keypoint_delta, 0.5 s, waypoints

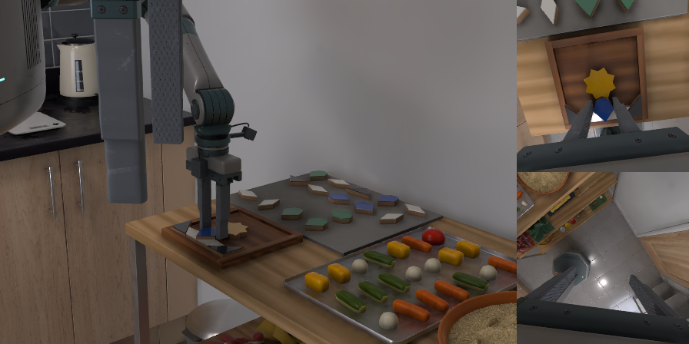R -79 156 513, 0 100 0, -7 0 -100, 128. L -89 589 1399, 0 100 1, 64 1 -77, 46. Base. Camera 1487, 0 32 95, 100 -1 0

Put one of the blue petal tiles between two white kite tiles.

R500500500500500500499500500 L500507500497500504503500497 B500500500
